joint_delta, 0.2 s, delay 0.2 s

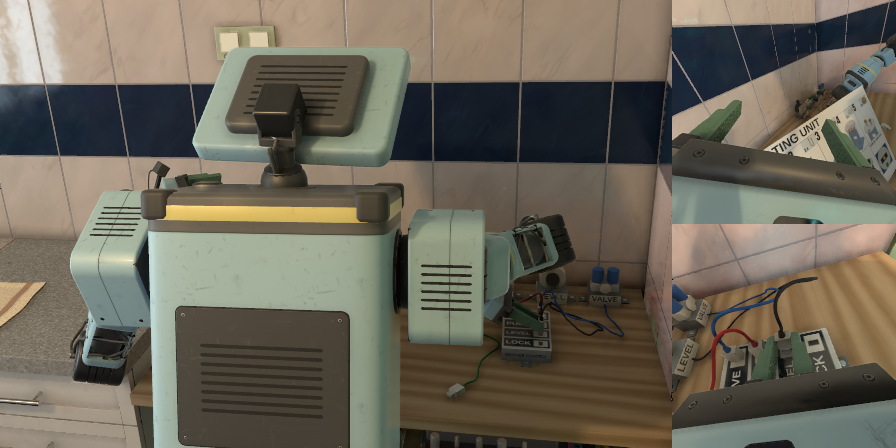R joints 93 32 -113 75 -130 107 145, 514 -411 61, -4 -86 -51, -100 4 0, 19. L joints 38 28 13 115 -89 71 -59, 506 252 347, 56 -83 -7, -77 -49 -40, 110. Torso joints 473. Base. Camera -1038 -292 956, 90 18 -39, 17 -98 -6

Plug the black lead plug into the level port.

R494496499492498494501481 L501500499500500500500500 B500500500
